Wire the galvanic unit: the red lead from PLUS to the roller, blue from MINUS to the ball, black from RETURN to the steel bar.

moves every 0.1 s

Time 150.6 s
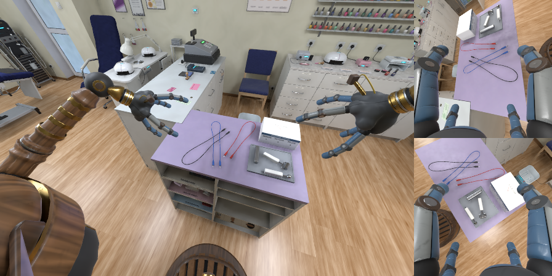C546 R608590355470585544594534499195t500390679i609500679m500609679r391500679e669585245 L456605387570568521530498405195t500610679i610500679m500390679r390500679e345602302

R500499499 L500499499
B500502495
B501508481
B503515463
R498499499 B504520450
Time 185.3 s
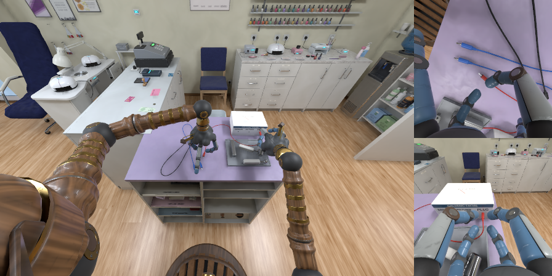C546 R584647402503538593569566471035t500473679i527500678m500527678r473500679e585674247 L493661383500600499402500522021t500520663i646500658m500480663r354500657e394600352

L500506499
L499513499
R500500499 L499519499501500499500
L500522499
L500518499
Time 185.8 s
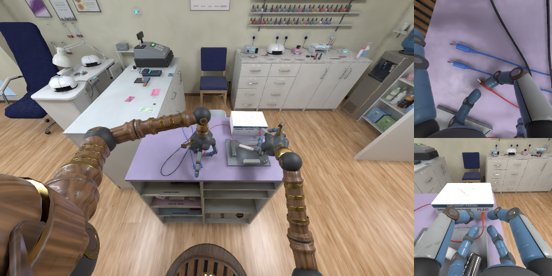C546 R584648402503538593569566471035t500473679i527500678m500527678r473500679e585674247 L493669383500600500402501522021t500520663i646500658m500480663r354500657e394604350

L500513499
L500508499
L500504499
hold
hold
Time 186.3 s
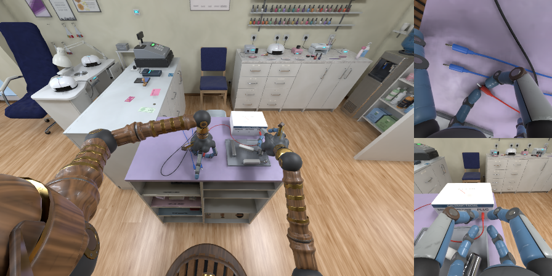C546 R584648402503538593569566471035t500473679i527500678m500527678r473500679e585674247 L493674383501600500402501522021t500520663i646500658m500480663r354500657e394606349

Lt500497500m500503500
Lt500495500m500505500
Lt500495500m500505500
Lt500495500m500505500
Lt500495500m500505500
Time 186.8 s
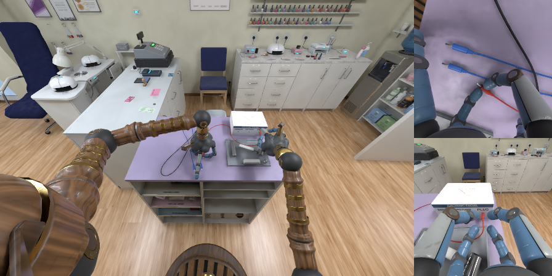C546 R584648402503538593569566471035t500473679i527500678m500527678r473500679e585674247 L493674383501600500402500522009t500514663i646500658m500486663r354500657e394606349

Lt500495500m500505500
Lt500500499m500501499
Lt500496497i498500502m500506495r503500502
Lt500493495i493500506m500511492r507500506
Lt500490494i492500506m500514490r508500506
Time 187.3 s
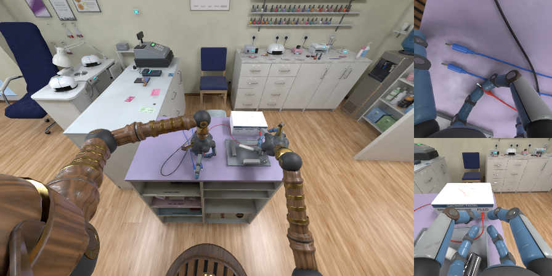C546 R584648402503538593569566471035t500473679i527500678m500527678r473500679e585674247 L493674383501600500402501522004t500511662i642500661m500488662r358500661e394606349

Li492500506r508500506
Lt500493495i492500506m500512492r508500506
Lt500496497i492500505m500508495r508500505
Lt500497498i492500505m500506497r506500504
hold
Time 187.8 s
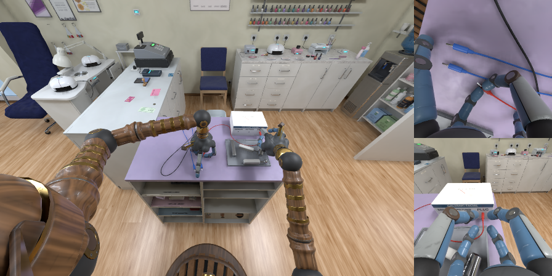C546 R584648402503537593569566471035t500473679i527500678m500527678r473500679e585674247 L493673383501600500402501522003t500511663i634500667m500488663r367500667e394606349

Li497500502r502500502
hold
Li499500501m500506496r501500501
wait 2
L500500499i499500501r500501500
L500499499
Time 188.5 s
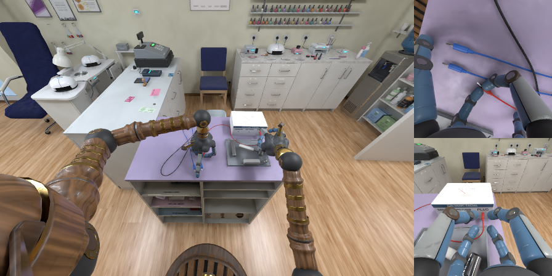C546 R584648402503538593569566471035t500473679i527500678m500527678r473500679e585674247 L493673383501600500402501522004t500511663i634500667m500488663r367500667e394606349

L500496499
L500492499
L500485499
L500478499500501500500
L500472499498506497500
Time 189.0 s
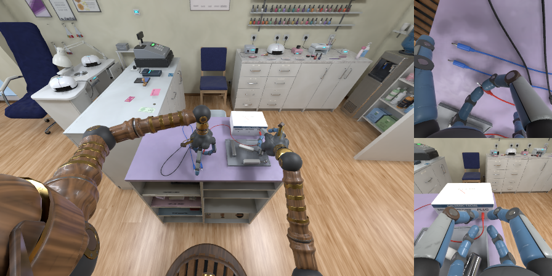C546 R584648402503537593569566471035t500473679i527500678m500527678r473500679e585674247 L493666383501600500403501524004t500511663i633500667m500488663r367501667e394602350

L500468501497513494500
L499473502496521489500
L498481501496528485500e485507489
L498486501497530482500
L498488502499530481500
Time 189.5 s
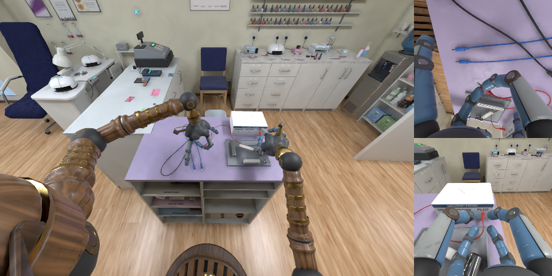C546 R584648402503537593569566471035t500473679i527500678m500527678r473500679e585674247 L493654384521597489423523560004t500511663i633500667m500488663r367501667e386602346

L498488502502529480500
L500488502505528478500
R498497499 L499489502508526477500
R493494500500500501500 L499489503510525477500
R485491500500498505500 L500490505513523477500
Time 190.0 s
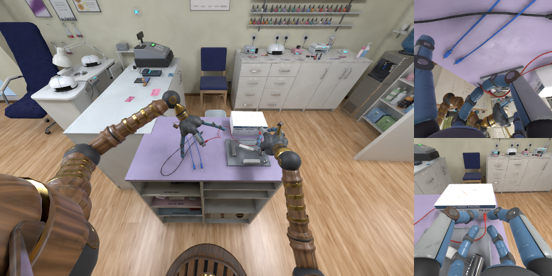C546 R581646403502538593569567471035t500473679i527500678m500527678r473500679e586674248 L494647386553582480484533593004t500511663i633500667m500488663r367501667e379613336

R479489501500496509500e513495510 L501492506516521477500e500533478
R474490502500494516500e514495509 L501493507518519476500
R471493503500492523500e512495508 L502494508520517477500
R472496503499490525500 L502495509523515478500
R473497503498490526500 L502497509525513478500
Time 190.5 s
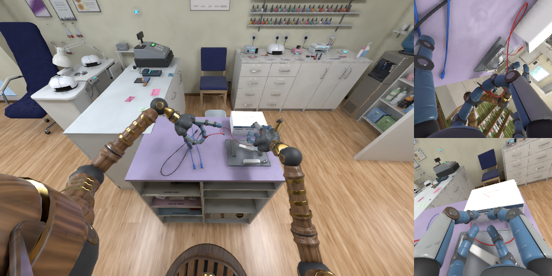C546 R567642405479536591547585477035t500473679i527500678m500528678r473500679e591672252 L495643390577562484523498597004t500511663i633500667m500488663r367501667e380631324

R473498503497490526500 L503499509527510479500
R473499503496490526500e512494508 L503499510528507480500
R473499503495489526500 L503500510530504481500
R473500503494489526500 L503501510531502483500
R473500503493490525500 L504501509532500485500
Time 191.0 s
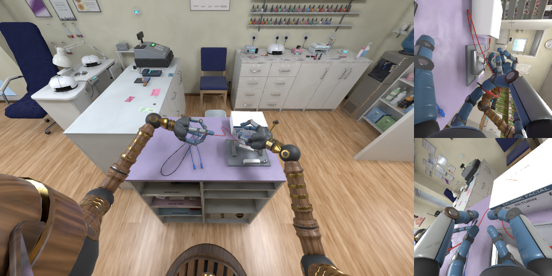C546 R550642407447525581505596473035t500473679i527500678m500528678r473500679e595670256 L497642397594535499523438575004t500511663i633500667m500488663r367501667e388650308

R473500503492490525500 L504501509533497487500
R473500503491490525500 L504501509534494489500
R473500503490490524500e505494515 L504501510533492491500
R471501503490490523500e504494516 L504500511530491494500
R470501504490491522500e499496516 L504500511527491496500
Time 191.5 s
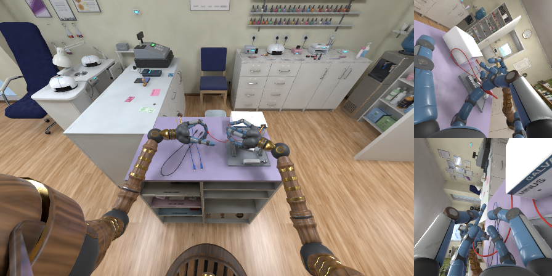C546 R531642409424507564466580451035t500473679i527500678m500528678r473500679e597667264 L499642405597507525502402519004t500511663i633500667m500488663r367501667e403665292

R470500504492493517500e496497515 L504501511521492498500
R472500502494496510500 L504501511514493499500
R480500501497498505500 L503499509507496499500
R488500499 L502499505503498500500
R496499499 L501499502501499500500
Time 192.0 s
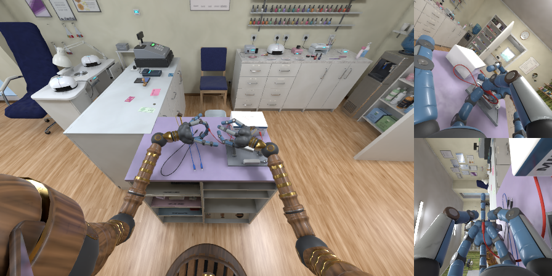C546 R520642410419500559459571443035t500473679i527500678m500528678r473500679e594667269 L501642411594500533500400500004t500511663i633500667m500488663r367501667e410668289

hold
hold
hold
R493500496
R485500494501500501500
R476500491
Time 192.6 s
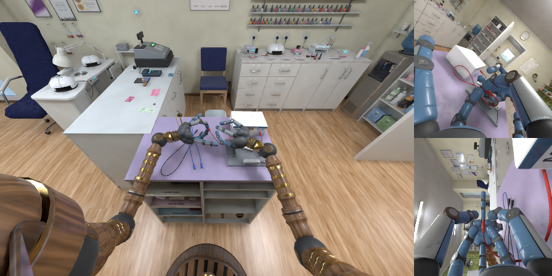C546 R516642409419500559458571443035t500473679i527500678m500528678r473500679e592668268 L501642411594500534500400500004t500511663i633500667m500488663r367501667e410668289

R470499488501500501500
R473499489e490504496
R481500492e495502498
R490499495e497501499
R494499496e499500500
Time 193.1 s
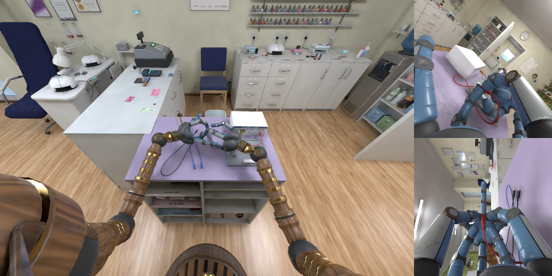C546 R505642405419498559457571444035t500473679i527500678m500528678r473500679e587670266 L501642411594500534500400500004t500511663i633500667m500488663r367501667e410669289

hold
hold
Rt500503500i498500500m500498500r502500500
Rt500505500i496500500m500496500r505500500
Rt500505500 Li499500501m499507495r502499501
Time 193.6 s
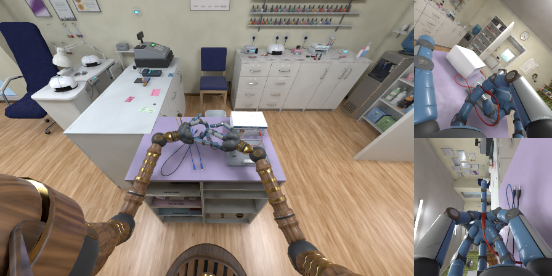C546 R504642405419498559458571444031t500475679i526500679m500526678r474500679e587670266 L501642411594500534500400500004t500511663i633500667m500488663r367501667e410669289

Rt500505500i496500500m500496500r505500500 Lt500496497i498500502r503499502
Rt500505500i496500500m500496500r505500500
Rt500505500i496500500m500496500r505500500
Rt500505500i495500500m500496500r505500500 Li501500499r501500501
Rt500505500i495500500m500496500r505500500
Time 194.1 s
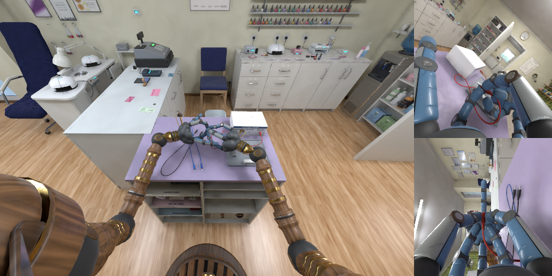C546 R504642405419498559458571444018t500483679i520500679m500520679r481500679e587670266 L501642411594500534500400500003t500511663i632500669m500488663r369500669e410669289

Rt500505500i495500500m500496500r505500500
Rt500505500i495500500m500495500r506500500 Li499500500r501500501
Rt500506500i495500500m500495500r506500500
Rt500500499i495500500m500495500r504500499 Li497500502
Rt500503498i497500499m500497499r504500498
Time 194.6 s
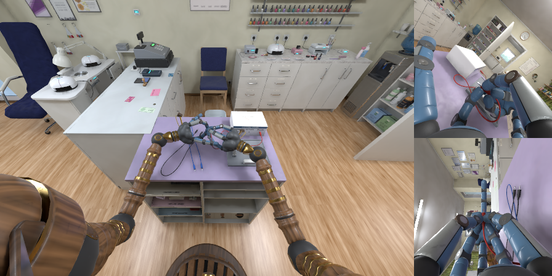C546 R504642405419498559457571444009t500488680i514500680m500516680r486500680e587670266 L501642411594500534500400500003t500511663i631500669m500488663r370500670e410669289

Rt500508496i491500495m500491495r510500494
Rt500512495i487500492m500487492r516500492
Rt500510495i488500493m500488493r514500492
Rr513500493
Rt500510495i487500493m500487493r514500492
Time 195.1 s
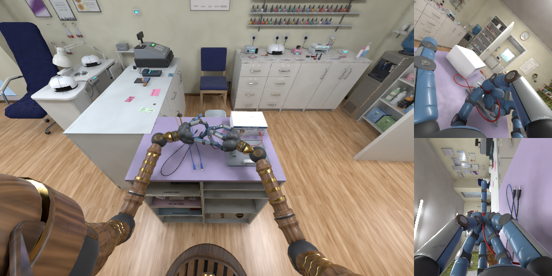C546 R504642405419498559457571444005t500490679i513500679m501515679r488500680e587670266 L501642411594500534500400500003t500511663i630500670m500488663r370500670e410669289

Rt500511494i486500492m500485492r516500491
Rt500512493i484500491m500484491r517500490
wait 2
Ri485500491 Lt500498499m500503498
Lt500499500m500501500
Lt500501500m500499500
Lt500502500m500498500
Lt500503500
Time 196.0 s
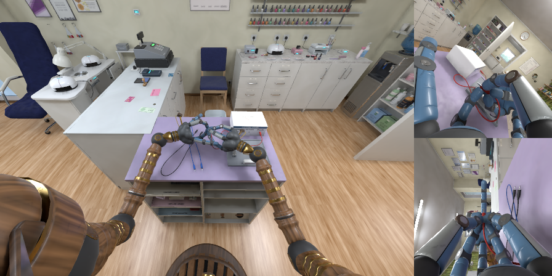C546 R504642405420498559457571444005t500490679i512500679m501515679r488500679e587670265 L501642411594500534500400500005t500512663i630500670m500487663r370500670e410669289

Lt500504500m500497500
Rt500510494i487500492m499486492r515500491 Lt500508500i507500495m500491500r493500495
Rt500508496i489500494m499488494r513500493 L501499499t500508500i511500492m500489500r489500492
Lt500506500i513500491m500492500r487500490
Li510500492m500497500r490500492
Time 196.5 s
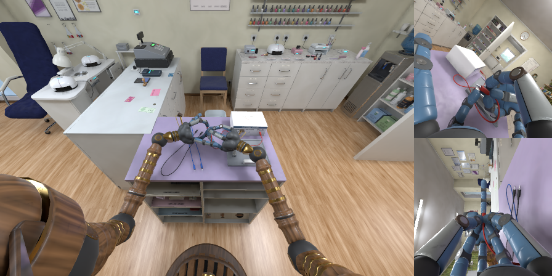C546 R504642405419498559458571444005t500490679i512500679m500515679r488500680e587670266 L501642411594500534500400500024t500521663i637500665m500478663r363500665e410669289

Lm500501500
Li503500497r497500497
Li502500498r498500498
hold
hold
hold
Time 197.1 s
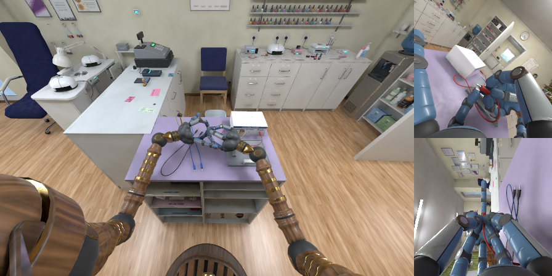C546 R504642405419498559458571444005t500490680i512500679m500515679r488500680e587670266 L501642411594500534500400500026t500522663i645500658m500477663r354500658e410669289

L500499498
L498499498
L493499496
L488499494
L479499491
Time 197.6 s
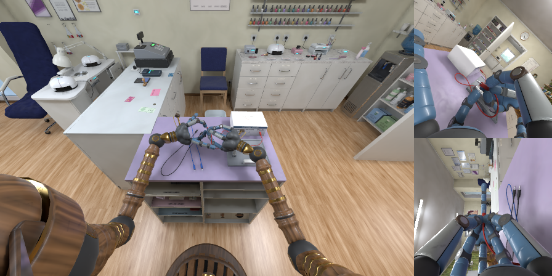C546 R504642405419498559458571444005t500490680i512500679m500515679r488500680e587670266 L497642409594500534500400500026t500522663i646500658m500477663r354500658e410669287

L467499487
L462499485
L464499485
L473499488
L484499493
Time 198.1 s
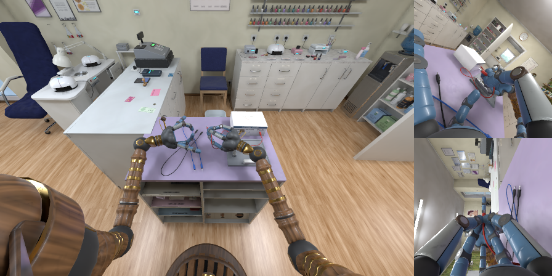C546 R504642405419498559458571444005t500490680i512500679m500515679r488500680e587670266 L479642403594500534499400500026t500522663i646500658m500477663r354500658e411672279

L493499496
L497499498
hold
hold
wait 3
L502499498
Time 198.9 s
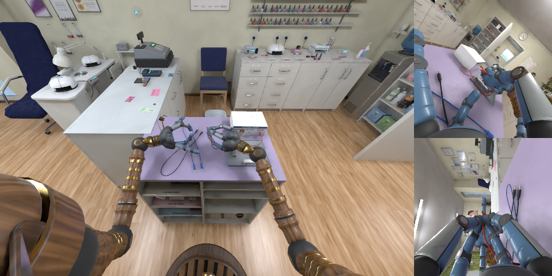C546 R504642405419498559458571444005t500490680i512500679m500515679r488500680e587670266 L477642403594500534500400500026t500522663i646500658m500477663r354500658e410672278

hold
hold
hold
Lt500504503i499500502m500497503r502500502
Lt500522514i490500508m500478514r510500508
Lt500550520i477500516m500453519r523500516
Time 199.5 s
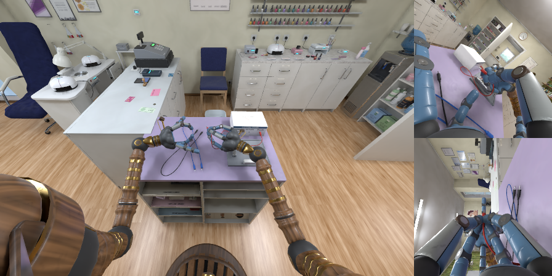C546 R504642405419498559458571444005t500490680i512500679m500515679r488500680e587670266 L478642402594500534500400500051t500536673i639500663m500465672r360500662e411672278

Lt500567514i469500519m500431514r530500518
Lt500559502i477500511m500438503r526500513
Lt500539495i486500504m500457496
hold
Lr502500501
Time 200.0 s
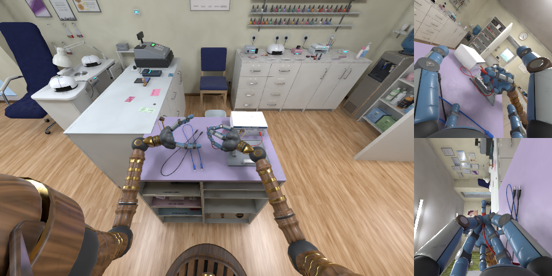C546 R504642405419498559458571444005t500490680i512500679m500515679r488500680e587670266 L478642402594500534500400500195t500608679i609500679m500393680r389500678e411672278

hold
R502499497 Lt500489500i495500500m500505500r507500501
R505499495 L503499498t500486500i489500500m500511500r512500500
R513499489501501500500 L508499495499501500500i488500500m500511500r512500500
R523498482 L513499492497502501500t500494500i489500500m500510500r510500500
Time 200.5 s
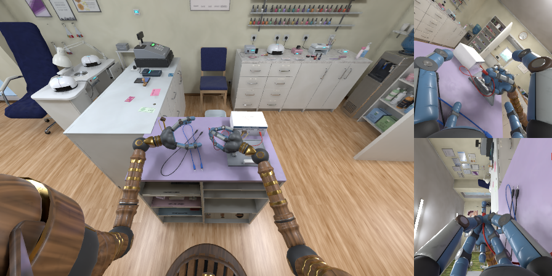C546 R508642401420498560457572445005t500490680i512500679m500515679r488500680e585671262 L480642401594500533500400502174t500596679i597500679m500402679r403500679e411672278

R531498475500502500500t500509495i489500494m500487493r514500492 L516498491494503502500t500495500i489500500m500510500r511500500
R536499472499504500500t500510494i487500493m500486492r515500491 L518498491490505503500t500496500i489500500m500510500r511500500
R537499470499505500500t500511493i486500492m500484491r517500490 L518498491487507503500t500495500i489500500m500510500r511500500
R536498471500505499500t500512493i485500491 L517498494485507504500t500493500i489500500m500510500r511500500
R535499472500505499500 L516498496483507506500t500492500i488500500m500511500r511500500
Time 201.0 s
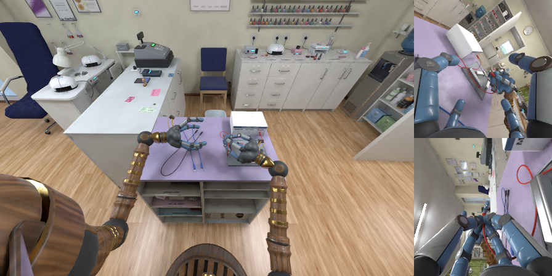C546 R526642388425499566453572448005t500491679i512500679m500515679r488500680e562678245 L489642398597511522506403522153t500589679i582500679m500416679r417500679e405668285

R537500470499505500500r517500490 L516498496481507507500t500492500i488500500m500511500r511500500
R542500466499506500500 L518497496479507509500t500492500i488500500m500511500r511500500
R547500463500507500500 L520497496477507511500t500492500i488500500m500511500r512500500
R548500462500507500500 L521497497477506513500t500491500i488500500m500511500r512500500
R548503463499506500500e480497497 L521497498477504515500t500491500i488500500m500512500r512500500
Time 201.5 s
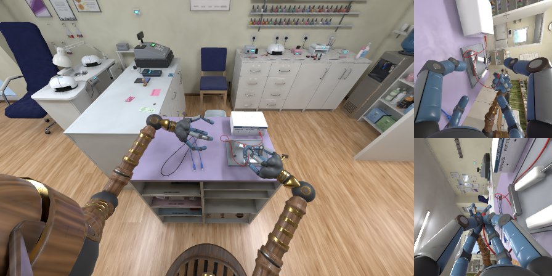C546 R552642368436499577445571456005t500491679i512500679m500515679r488500680e536676237 L500642395593537497531427560120t500574679i562500679m500434679r436500679e392653306

R548506463499506499500e486497500 L521496499478502516500t500490500i488500500m500512500r512500500
R545509465500505499500e492498500 L522497499479501517500t500488500i488500500m500513500r513500500
R537512471500503500500e502501498 L522497499480499518500t500488500i487500500m500513500r513500500
R527513479e508502497 L523497499482497520500t500488500i487500500m500513500r513500500
R517509487e508502499 L523497499483496521500t500488500i488500500m500513500r513500500
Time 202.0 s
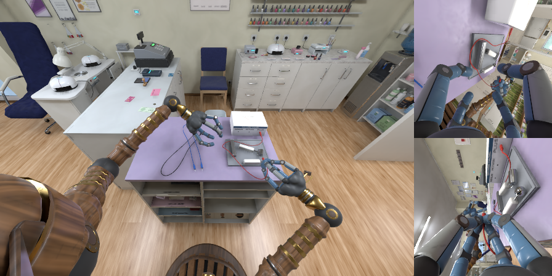C546 R571648353442500582443571459005t500491679i512500679m500515679r488500680e531674236 L510642395578560480548466581087t500558679i546500679m500451679r453500679e392631333

R509505493e505501500 L523497499485494521500t500487500i494500500m500507500r506500500
Rt500510494i487500492m500485491r516500491e504501500 L524497500487492522500t500487500i496500500m500507500r505500500
R501500499500500500500t500508495i490500494m500488493r513500493 L524497500489491523500t500494499i498500499m500503499r503500499
L524497500491489523500t500497498i492500497m500510497r509500497
L525498499494487523500t500496500i499500500m500502500r501500500
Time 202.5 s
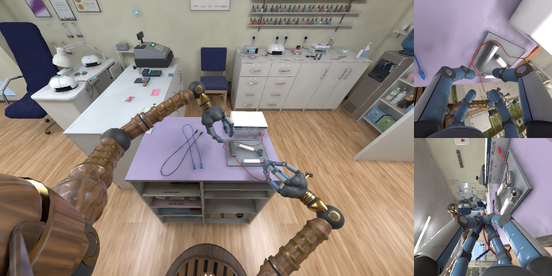C546 R573649352442500581443571459005t500490679i512500679m500515679r488500680e531675236 L523642395548583472536511593059t500542678i535500678m500464678r465500678e405608353

L525498499496486522500t500497500i496500499m500504499r504500499
L525498499498484521500t500493498i491500497m500509497r509500497
L525498500500483521500t500498501i502500501m500498501r497500501
L525499499503482520500t500499501
L525499499505481518500m500493502
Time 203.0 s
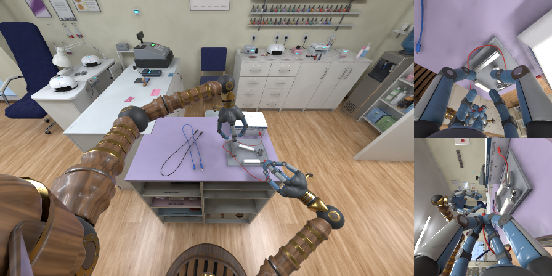C546 R573649352442500581443571459005t500490679i512500679m500515679r488500680e531675236 L536642395519597482497519598054t500538679i536500679m500464679r464500679e426589364

L525500499507480516500
L527502499509480514500r499500500
L530505499509482511500i501500500
L533508500507487507500
L528513500505492504500
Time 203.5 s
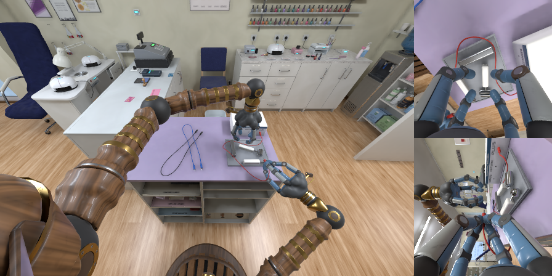C546 R573649352442500581443571459005t500490679i512500679m500515679r488500680e531675236 L552646396501600498464502593056t500538679i538500679m500462679r462500679e450580366

L516515500
L505515499
L500510499
L499504499
L499501499
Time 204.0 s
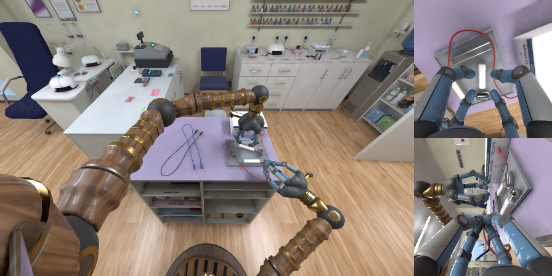C546 R573649352442500581443571459005t500490679i512500679m500515679r488500680e531675236 L555652397500600500463501593056t500538679i538500679m500462679r462500679e455582365

hold
hold
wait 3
R499499499 L497499499
hold
hold
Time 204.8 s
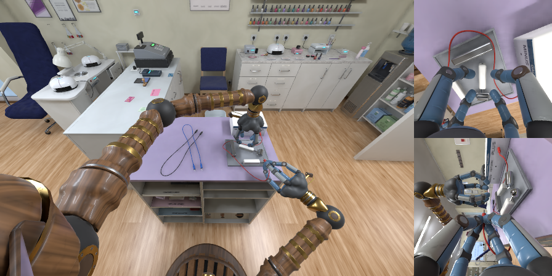C546 R573649352442500581443571459005t500490679i512500679m500515679r488500680e531675236 L554652397500600500463501593056t500538679i538500679m500462679r462500679e454582365

hold
R499499499 L499506499
L498513499
L498522499501500501500
L498526499e504516497
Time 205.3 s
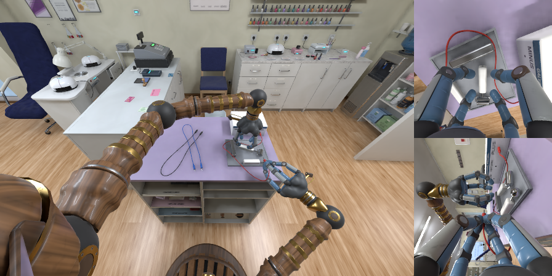C546 R572649352442500581443571459005t500490679i512500679m500515679r488500680e531675236 L554656397500600500463500593056t500538679i538500679m500462679r462500679e454585365

L499523498e503516497
L499517499
L499509499
L499505498
hold
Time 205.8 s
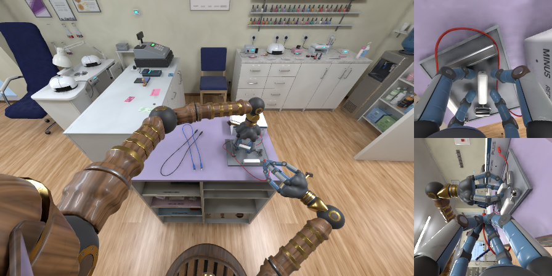C546 R572649352442500581443571459005t500490679i512500679m500515679r488500680e531675236 L554666396499600500463500593056t500538679i536500678m500462679r462500679e455590364

hold
Lt500497500i499500501m500503500r503500500
Lt500495500i497500501m500505500r505500500
Lt500495500i496500501m500505500r505500500
Lt500495500i495500500m500505500r505500500
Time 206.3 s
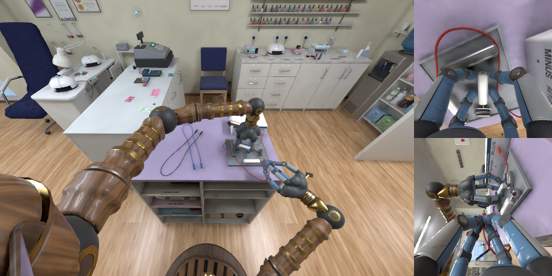C546 R573649352442500581443571459005t500490679i512500679m500515679r488500680e531675236 L554666396499600500463499593048t500533679i533500679m500466679r466500679e455590364

Lt500495500i494500500m500505500r505500500
Lt500495500i494500500m500505500r505500500
Lt500495500i494500500m500505500r506500500
Lt500500499i499501500m500506500r506500500
Lt500495498i492501497m500507497r507500497
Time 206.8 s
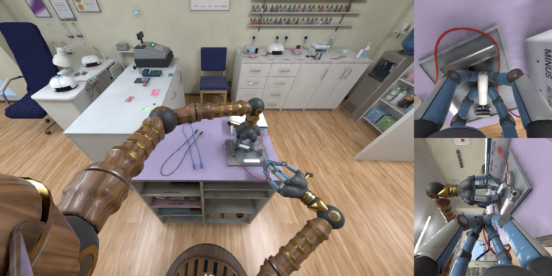C546 R573649352442500581443571459005t500490679i512500679m500515679r488500680e531675236 L554666396499600500463499593038t500529679i528499680m500471680r472500680e455590364

Lt500487493i480501489m499518490r517500490
Lt500479489i470501482m499528483r527499483
Lt500479488i468502480m498529482r529498482
Li471506482m496525485r526494485
Li477512486m492521488r524492486
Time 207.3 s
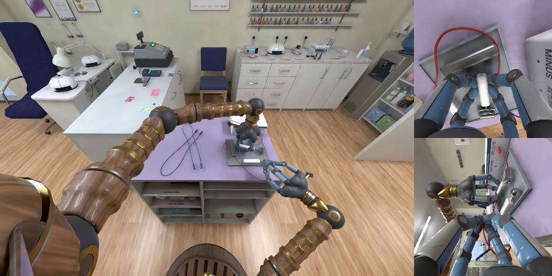C546 R573649352442500581443571459005t500490679i512500679m500515679r488500680e531675236 L554667396499600500463499593024t500523676i518490674m505480675r480508675e455590364

Li480516489r522488487
Li481518489m491520488r520485488
Li480520488r520484488
hold
Lt500482490i479522487m489520488r520483487
